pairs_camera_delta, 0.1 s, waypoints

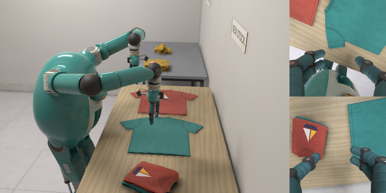R 41 99 1534, -1 92 38, 20 -38 91, 59, tips 0 -44 146, 12 32 147, -12 32 147. L -58 -104 1879, 0 92 39, 27 38 -89, 60, tips 0 44 146, 12 -33 147, -12 -33 147. Base. Camera 945, 1 -92 -39

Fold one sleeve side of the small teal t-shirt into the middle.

R: position x=-19 y=+23 z=+30 rotation rx=+0.4 ry=+2.3 rz=+0.9 grip=-18 thumb thumb_x=+0 thumb_y=+15 thumb_z=+0 index index_x=+0 index_y=-4 index_z=+0 middle middle_x=+0 middle_y=-4 middle_z=+0 | L: position x=-10 y=+37 z=+20 rotation rx=+0.1 ry=-11.3 rz=-4.8 grip=-17 thumb thumb_x=+0 thumb_y=-14 thumb_z=+0 index index_x=+0 index_y=+5 index_z=+0 middle middle_x=+0 middle_y=+5 middle_z=+0 | base forward=+0 left=+0 turn_left=+0.0
